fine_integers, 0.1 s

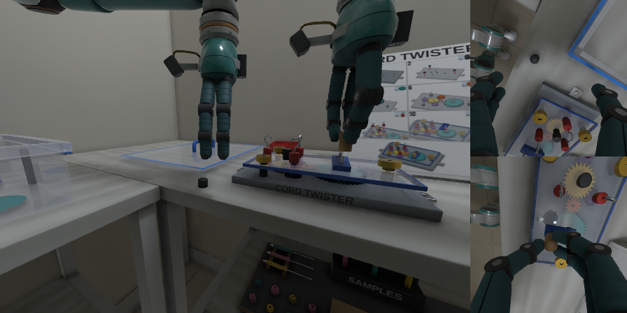R 447 17 92, 0 0 -100, 98 21 0, 9, tips 0 -13 145, 12 13 147, -12 13 147. L 409 200 71, -1 0 -100, 89 45 -1, 120, tips 0 69 147, 12 -68 148, -12 -68 148. Base. Head 28 12. Camera 169 44 105, 86 46 -21, 47 -88 0
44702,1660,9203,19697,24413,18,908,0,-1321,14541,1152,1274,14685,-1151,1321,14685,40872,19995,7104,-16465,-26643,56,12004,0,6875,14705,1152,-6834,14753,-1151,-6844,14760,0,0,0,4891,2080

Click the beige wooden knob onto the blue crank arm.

44705,1657,9206,19698,24412,17,0,0,-418,14168,1152,489,14394,-1151,638,14463,40871,19996,7103,-16464,-26643,57,12610,0,7548,14567,1152,-7379,14717,-1152,-7387,14725,12,-17,-1,4886,2081
